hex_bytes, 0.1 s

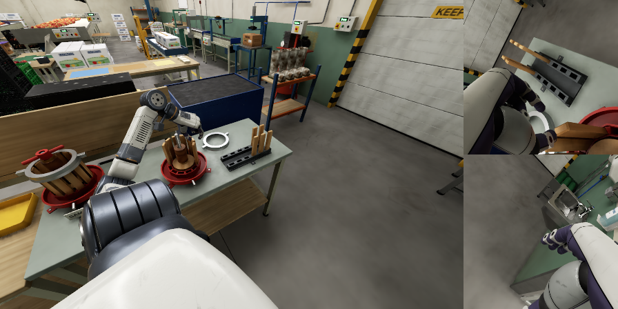R 612 101 -122, 0 100 0, 76 0 65, 96, tips 15 -12 123, 21 106 124, 4 106 125, -13 107 122, -28 104 102. L -164 431 580, 0 97 23, -99 4 -15, 16, tips 15 -25 124, 15 -68 125, 7 -44 68, -10 -41 61, -22 -40 55. Head 50 43. Camera 649, 0 68 74, 100 0 0

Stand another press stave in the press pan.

8008008008008008000008008008008008008008008008008008008008008008007E77747C27CF7F6726DA680080080080080080080081E83180080080080380880D800800
